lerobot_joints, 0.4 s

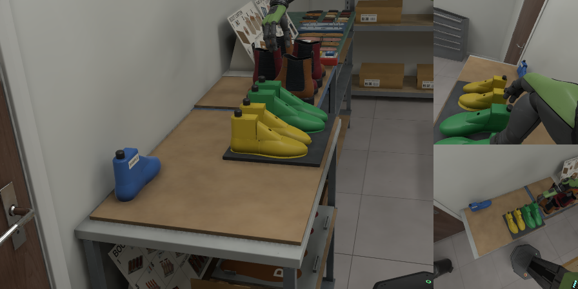R joints -52 101 73 52 82, 377 -489 284, -9 26 -96, 81 58 8, 72, tips 15 3 125, 24 90 125, 6 90 126, -10 40 66. Torso joints 943. Base. Camera 1020 1228 746, -21 -89 -41, -97 25 -7
{"j1.pos": -52.1, "j2.pos": 101.1, "j3.pos": 73.1, "j4.pos": 51.6, "j5.pos": 82.0, "grip.pos": 75, "thumb_x.pos": 15.0, "thumb_y.pos": 3.2, "thumb_z.pos": 124.7, "index_x.pos": 23.7, "index_y.pos": 90.3, "index_z.pos": 125.5, "middle_x.pos": 6.4, "middle_y.pos": 90.5, "middle_z.pos": 125.5, "ring_x.pos": -10.0, "ring_y.pos": 40.3, "ring_z.pos": 65.7, "t1.pos": 943.1, "forward.pos": 0.0, "left.pos": 0.0, "turn_left.pos": 0.0}

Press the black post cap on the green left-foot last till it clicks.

{"j1.pos": -52.5, "j2.pos": 100.1, "j3.pos": 72.2, "j4.pos": 57.2, "j5.pos": 82.0, "grip.pos": 76, "thumb_x.pos": 15.1, "thumb_y.pos": 2.4, "thumb_z.pos": 124.6, "index_x.pos": 23.7, "index_y.pos": 90.6, "index_z.pos": 125.5, "middle_x.pos": 6.3, "middle_y.pos": 90.8, "middle_z.pos": 125.6, "ring_x.pos": -10.0, "ring_y.pos": 40.3, "ring_z.pos": 65.3, "t1.pos": 943.2, "forward.pos": 0.0, "left.pos": 0.0, "turn_left.pos": 0.0}
